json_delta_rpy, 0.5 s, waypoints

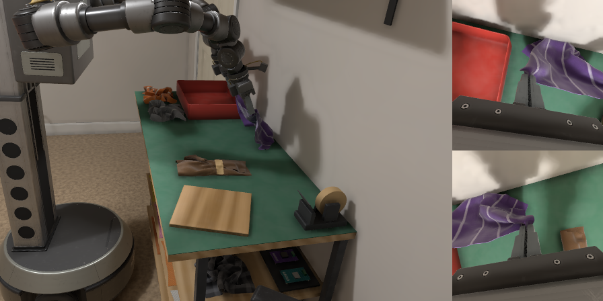R 703 -194 160, 41 5 -91, 12 -99 0, 2. L 675 48 161, 41 5 -91, 12 -99 0, 2. Base. Camera 421 -1403 608, 15 88 -44, 99 -13 8

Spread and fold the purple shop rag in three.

{"right": {"position": {"x": -60.5, "y": -7.3, "z": -49.9}, "rotation": {"roll": -0.7, "pitch": 8.8, "yaw": -0.2}, "grip": 0.00}, "left": {"position": {"x": -60.8, "y": -7.5, "z": -50.6}, "rotation": {"roll": -1.3, "pitch": 8.5, "yaw": 0.0}, "grip": 0.00}}
